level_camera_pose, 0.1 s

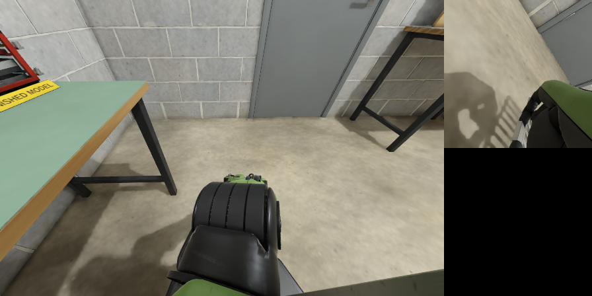R 129 871 555, 39 92 -5, 24 -5 97, 14, tips 17 26 107, 17 67 108, 7 45 63, -10 38 58. Base. Head -76 43. Camera 911, 0 68 73, 100 0 0
R532718389539592495524495597014t500500500i500500500m500500500r500500500 B500500500 E500500

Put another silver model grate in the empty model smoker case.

R532710389539592495524495597000t501516493i503484492r500501500
